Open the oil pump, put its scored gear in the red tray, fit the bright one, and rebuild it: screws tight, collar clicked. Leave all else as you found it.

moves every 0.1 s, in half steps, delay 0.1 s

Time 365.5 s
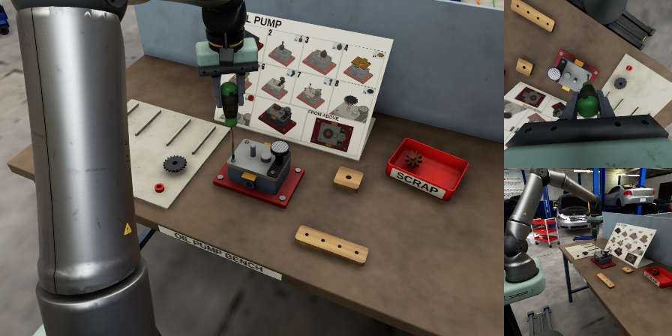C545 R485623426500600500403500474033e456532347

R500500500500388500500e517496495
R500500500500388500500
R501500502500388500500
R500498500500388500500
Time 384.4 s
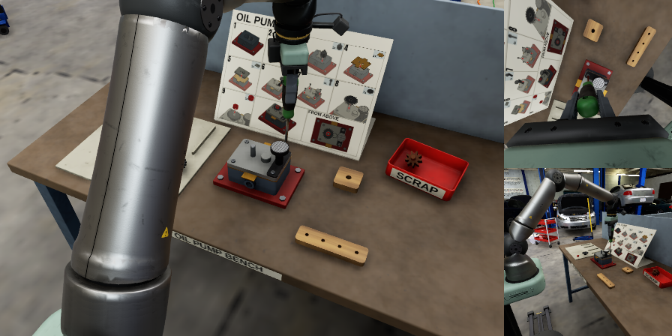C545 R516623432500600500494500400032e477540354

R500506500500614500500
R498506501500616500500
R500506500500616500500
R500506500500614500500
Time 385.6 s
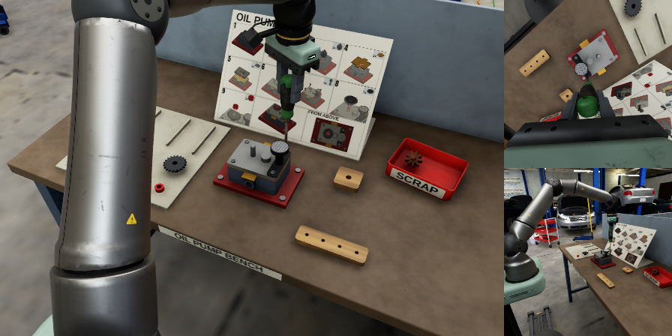C545 R515623432499600500451499587032e462545362

R499506503499614498500
R501506502500616500500
R500506500500616500500
R499506503499614498500e471526520
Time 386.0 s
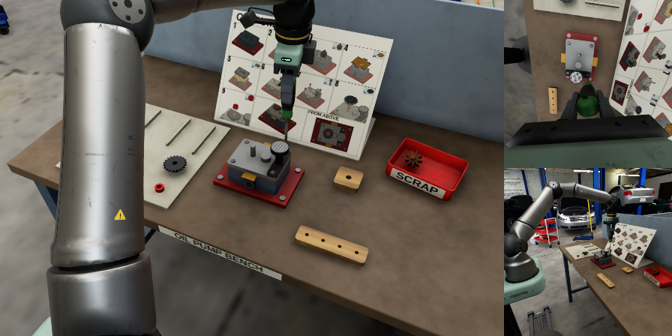C545 R515623432499600501535500594032e457548365

R499506503499614498500
R501504502500606500500
R500496500500566500500
R500490500500518500500
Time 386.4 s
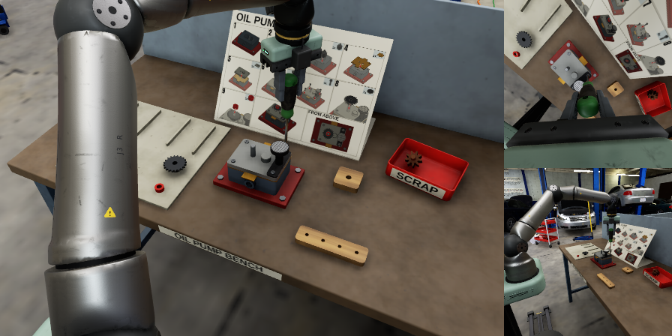C545 R515623432500600501591500543032e452553369

R500488500499458498500e503492497
R500494500500412500500e511484489
R498500501500392500500
R499500498500388500500
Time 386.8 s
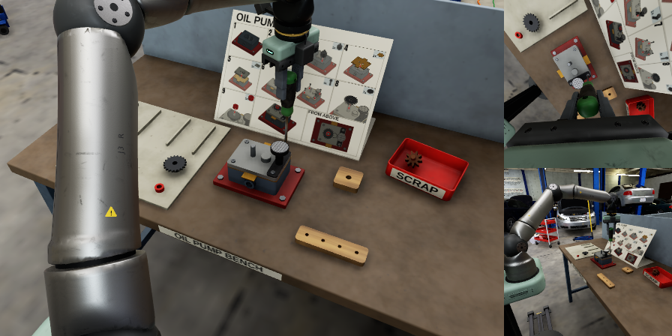C545 R515621432500600500566500575033e453551368

R499498498500388500500
R500500500500388500500
R500500500500388500500e521488487
R502498499500388500500
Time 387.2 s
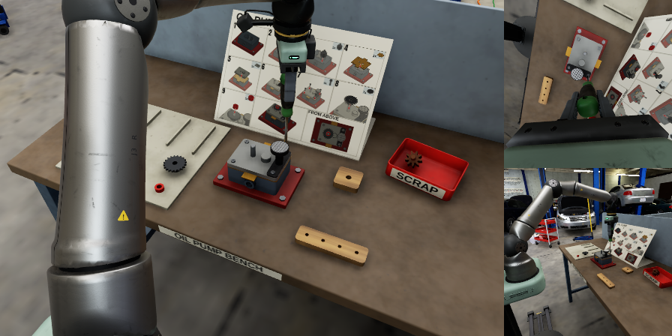C545 R515622432500600500487500599033e458546364

R500500500500388500500
R502498499500388500500
R502500499500388500500
R500500500500388500500e519490488
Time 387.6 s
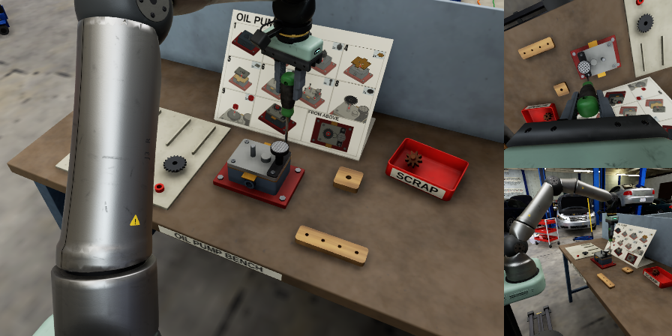C545 R515621432500600500416500555033e463544361

R500500500500388500500
R500500500500388500500
R502498499500388500500
R500500500500388500500
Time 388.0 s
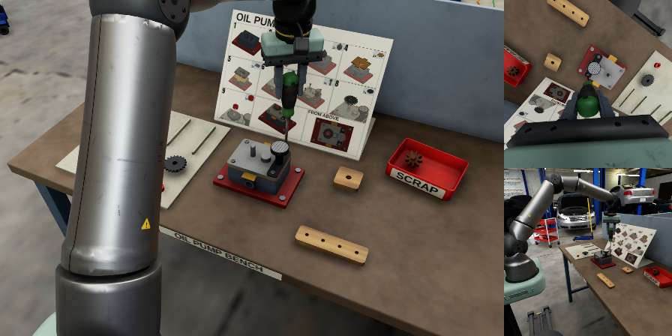C545 R516621432500600500404500473033e468542358

R500500500500388500500e518496491
R500500500500388500500
R498500501500388500500
R501500502502388499500
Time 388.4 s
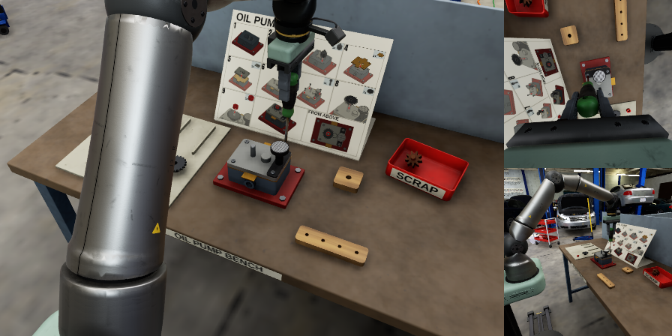C545 R515622432500600500458500409033e473541356

R501500502502388499500
R500500500500396500500
R500506500500436500500
R500512500500478500500
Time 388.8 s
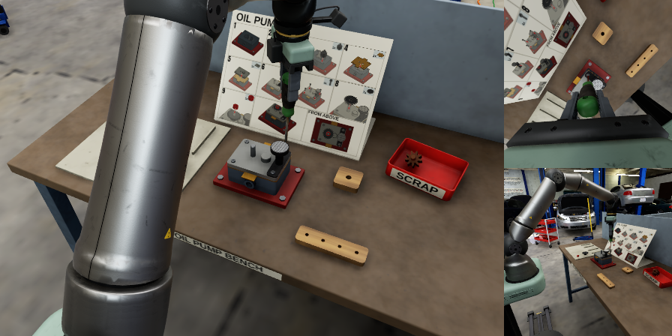C545 R516622432500600500534500406032e478540353

R500510500
hold
hold
R500506500500548500500e484502508
R500506500500596500500
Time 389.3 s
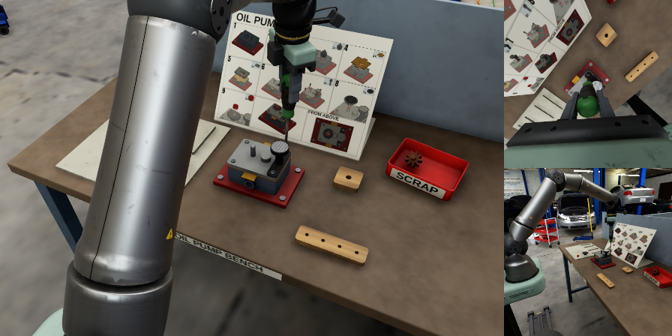C545 R515623432500600500538500408032e479540353

R500506500500612500500
R500506500500614500500
R500506500500614500500
R498506501500614500500
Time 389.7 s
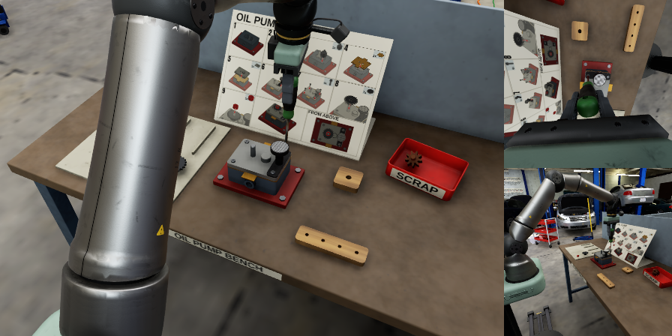C545 R516623432500600500453500412032e473541356

R500506500500616500500e469508514
R498506501500616500500
R498506501499614498500
R498506501500614500500
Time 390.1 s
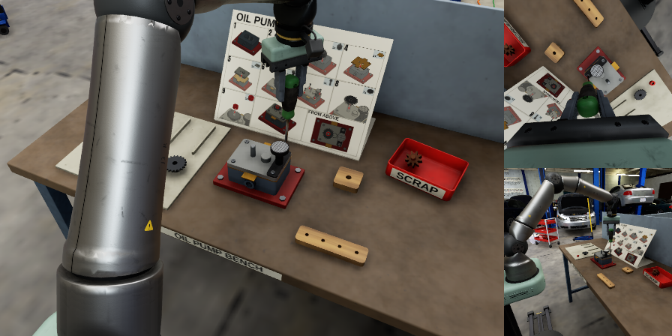C545 R515623432500600500402500478032e468542358

R500506500500616500500
R501506502500614500500e471514518
R501506502500614500500
R499506503499614498500
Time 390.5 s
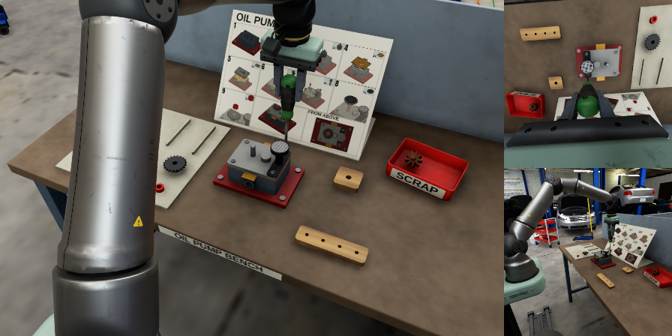C545 R515623432500600500413499550032e464544361

R498506501499614498500
R500506500500616500500
R501506502500616500500e471522520
R501506502500614500500
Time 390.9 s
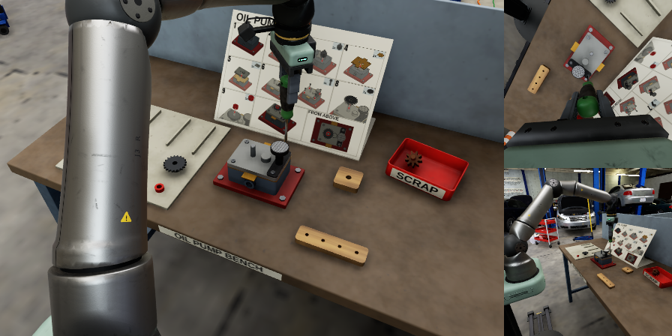C545 R515623432500600500481499598032e459546364

R499506503499614498500
R500506500499614498500
R501506502500614500500
R501504502500608500500e476526520
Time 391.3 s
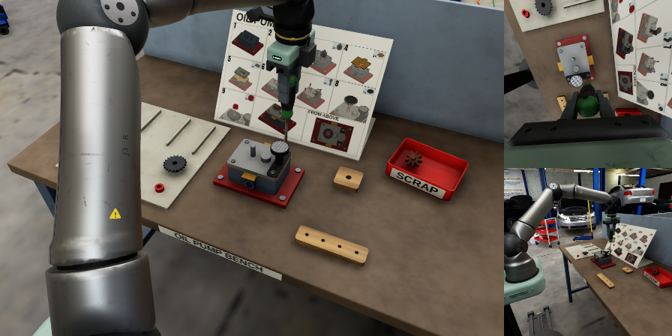C545 R515623432500600501562500579032e454551367

R499496503499568498500
R498490501499516498500
R500490500500458500500
R502494499500412500500
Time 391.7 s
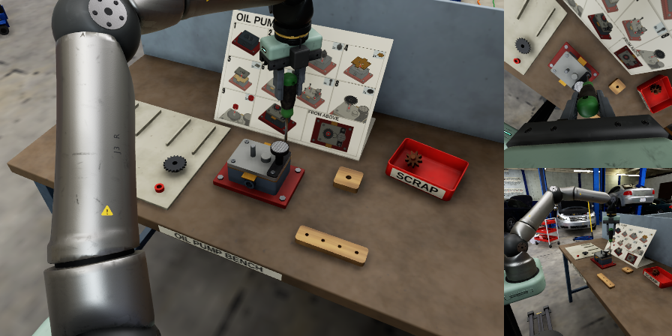C545 R515622433500600500591500541032e451554370

R500498500500392500500
R499498498500388500500e518482484
R499498498500388500500
R497500499500388500500
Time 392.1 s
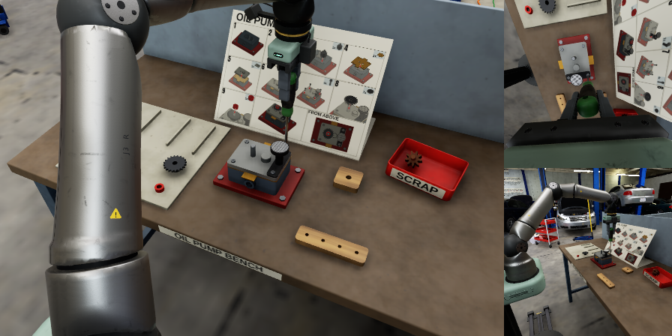C545 R515621432500600500539500592033e455549366

R502500499500388500500
R502500499500388500500
R500500500500388500500
R499498498500388500500e519488488
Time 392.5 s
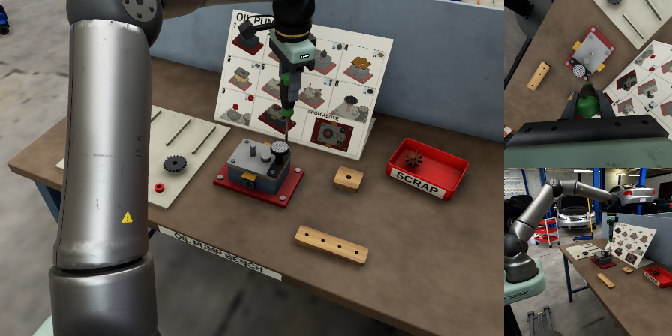C545 R515622432500600500447500585033e462544361

R500500500500388500500
R501500502500388500500
R502500499500388500500
R500500500500388500500
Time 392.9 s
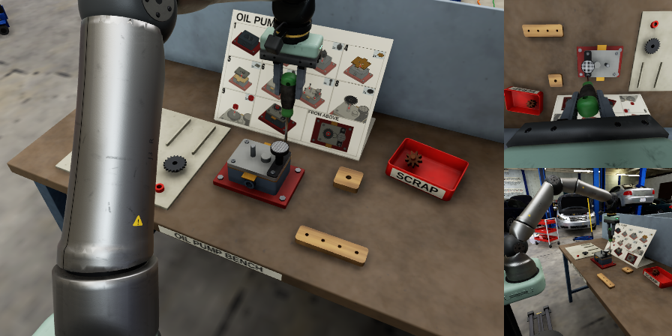C545 R515622432500600500403500525033e465543359

R500500500500388500500e520494490
R502498499500388500500
R500500500500388500500
R501500502500388500500
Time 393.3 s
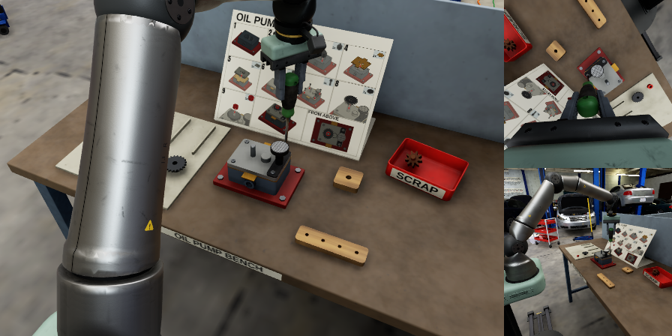C545 R515622432500600500418500443033e470541357

R501500502500388500500
R500500500500390500500
R500500500502388499500e516496492
R498500501500396500500
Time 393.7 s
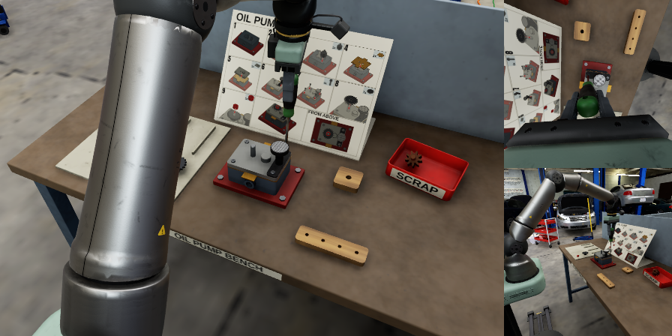C545 R516622432500600500488500401033e476540354

R498506501500436500500
R500512500500478500500
R502510499500496500500
hold
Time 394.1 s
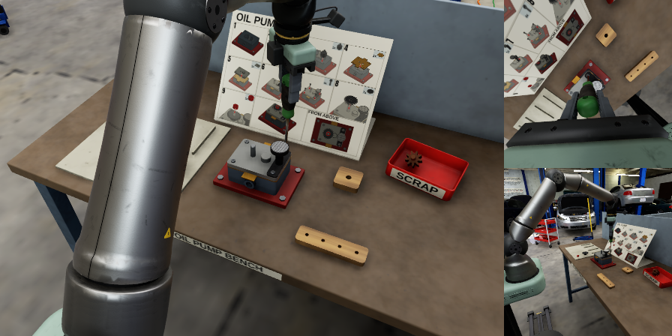C545 R515623432500600500538500407032e478540353

hold
hold
R500506500500548500500
R500506500500596500500
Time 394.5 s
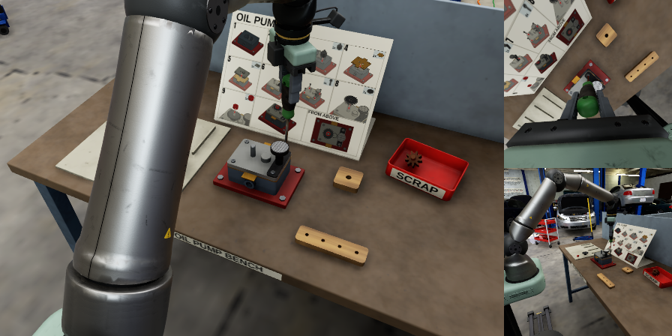C545 R515623432500600500538500408032e478540353

R500506500500614500500
R500506500500614500500
R500506500500614500500e471506514
R498506501500614500500
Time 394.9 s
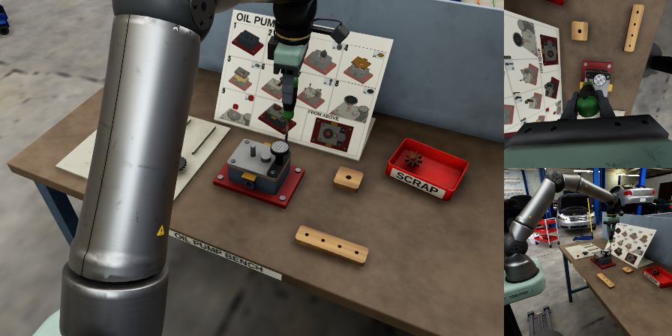C545 R516623432499600500453500412032e473541356

R498506501499614498500
R498506501500614500500
R500506500500616500500
R501506502500616500500e471512518
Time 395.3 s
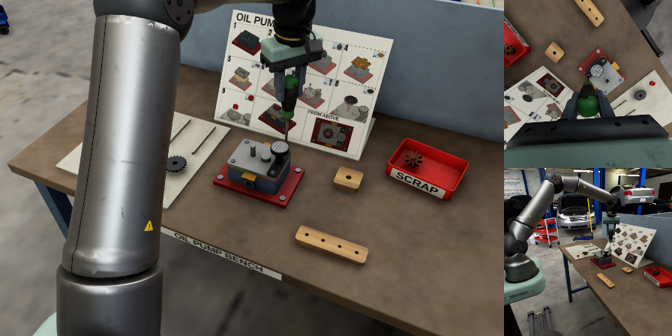C545 R515623432500600500406500467032e469542358

R501506502500614500500
R498506501499614498500
R498506501499614498500
R500506500500614500500
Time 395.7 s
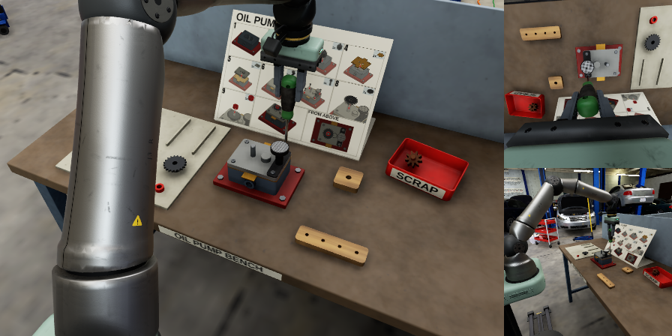C545 R515623432500600500413500550032e464544361

R501506502500616500500e471518520
R499506503499616498500
R499506503499614498500
R500506500500614500500
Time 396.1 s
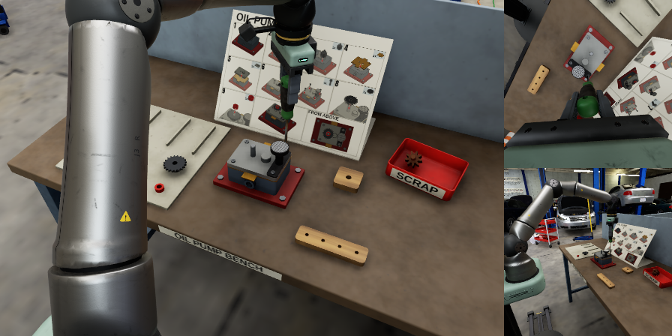C545 R515623432500600500482500598032e458547364

R500506500500614500500e473524519
R499506503499614498500
R499506503497616499500
R501504502500608500500
